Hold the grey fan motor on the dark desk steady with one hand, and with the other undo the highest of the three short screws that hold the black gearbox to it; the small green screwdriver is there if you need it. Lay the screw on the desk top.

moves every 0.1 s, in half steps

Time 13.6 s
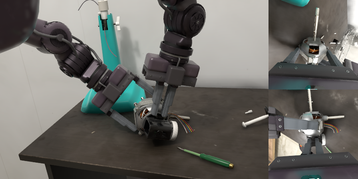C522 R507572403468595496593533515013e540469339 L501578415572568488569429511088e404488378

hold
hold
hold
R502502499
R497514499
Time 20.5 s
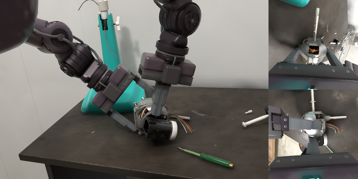C522 R506572403468595495594532515000e539470340 L501578415572569488570429510088e404488378

R502526499
R482512497
R472508496
R460504493e489498504
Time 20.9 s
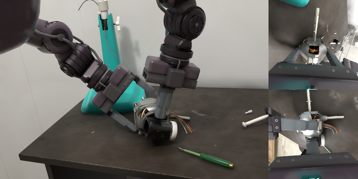C522 R507574403469595496594532514000e538471340 L501578415572569489570429510088e404488378

R456500493e489494505 L500522494
R469490493
R489484497 L498522494
R526492504 L498522494
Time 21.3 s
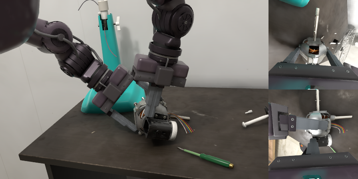C522 R501571402468595495594532515000e539469340 L501578415572569488570429510088e404488378

R547512504
R532526501
R502526499
R482512497
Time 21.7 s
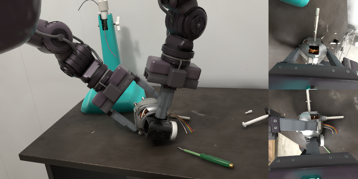C522 R508574403468595495593533515000e538471340 L501578415572569489570429510088e404488378

R471508494
R460504493
R455500491
R469490493 L500522494
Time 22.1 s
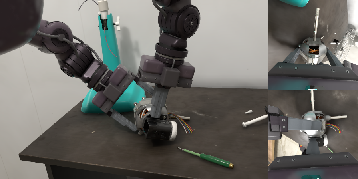C522 R504573402469595496594531514000e538470340 L501578415572569488570429510088e404488378

R490484495
R526492504
R545512505 L498522494
R530526501
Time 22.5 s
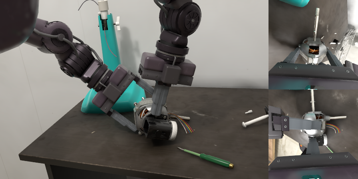C522 R506572403468595495594532515000e539470340 L501578415572569488570429510088e404488378

R504526499 L496522495
R484512496
R471508494
R460504493 L498522494
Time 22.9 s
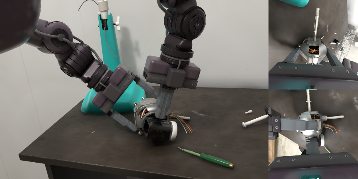C522 R507574403468595496594532514000e539471339 L501578415572569489570429510088e404488378

R458500492
R470492492 L500522494
R490484495
R528492504
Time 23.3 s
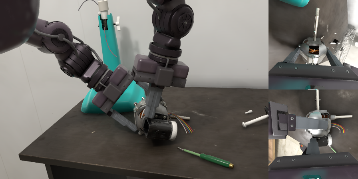C522 R502571402468595495594532515000e539470340 L501578415572569488570429510088e404488378

R545510505e496502501 L496522495
R530526503e486512502
R503526501
R482512495
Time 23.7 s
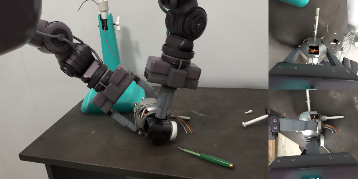C522 R508574403468595495593533515000e538471340 L501578415572569489570429510088e404489378

R471508494
R462504491 L498520494
R457500490
R470492492 L500520494
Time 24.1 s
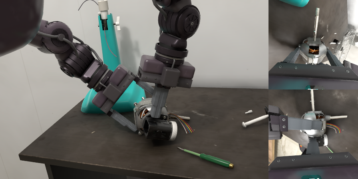C522 R504573402469595496594531514000e539470340 L501578415572569488570429510088e404489378

R488484495
R526492502
R547510504 L496522495
R532524503
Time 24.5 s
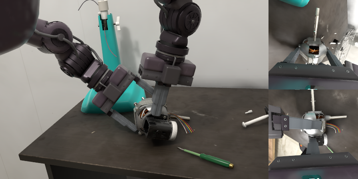C522 R505572403468595495594532515000e540469339 L501578415572569488570429510088e404489378

R504526499
R482514495
R471506494
R460504492 L498520494
